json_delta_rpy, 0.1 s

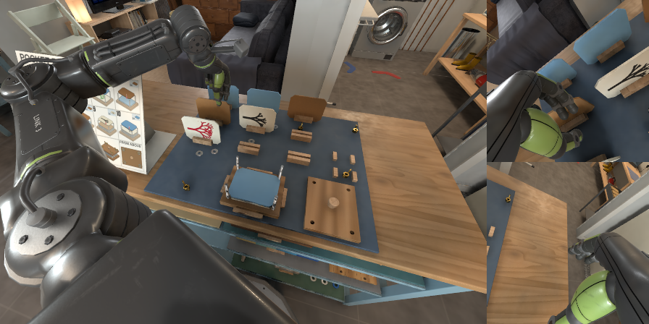R 457 -158 296, 0 0 -100, 100 0 0, 96, tips 15 -12 123, 21 106 124, 4 106 125, -13 107 122, -28 104 102. L 458 426 154, -8 -3 -100, -92 -39 8, 20, tips 15 -29 124, 24 -64 125, 6 -64 125, -10 -40 66, -21 -39 60. Base. Head 38 50. Camera 82 48 483, 51 39 -77, 61 -79 0

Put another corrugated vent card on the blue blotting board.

{"left": {"position": {"x": 7.0, "y": 18.6, "z": -3.6}, "rotation": {"roll": 0.3, "pitch": -1.0, "yaw": -0.2}}}
